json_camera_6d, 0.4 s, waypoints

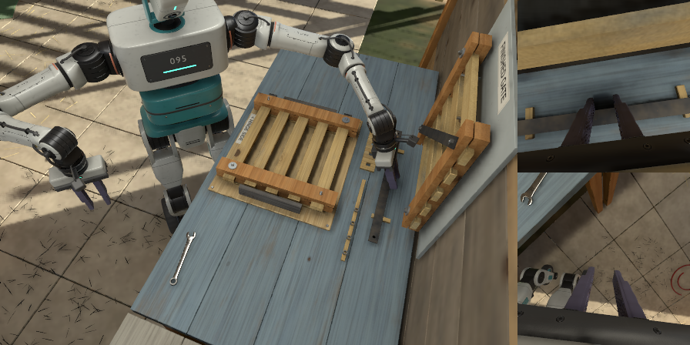R -459 85 1041, 0 59 81, -94 29 -21, 36. L 456 26 1215, 40 66 64, -37 75 -54, 36. Base. Camera 1023, 0 -58 -81
{"right": {"position": [-0.459, 0.085, 1.041], "rotation": [0.354, 0.756, -0.551, -0.935, 0.286, -0.209], "gripper": 0.036}, "left": {"position": [0.456, 0.026, 1.215], "rotation": [0.840, 0.021, -0.542, -0.369, 0.754, -0.543], "gripper": 0.036}, "base": [0.000, 0.000, 0.000]}

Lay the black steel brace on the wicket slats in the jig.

{"right": {"position": [-0.459, 0.085, 1.041], "rotation": [0.354, 0.756, -0.551, -0.935, 0.286, -0.209], "gripper": 0.036}, "left": {"position": [0.444, 0.023, 1.218], "rotation": [0.843, 0.041, -0.536, -0.381, 0.749, -0.542], "gripper": 0.036}, "base": [0.000, 0.000, -0.001]}
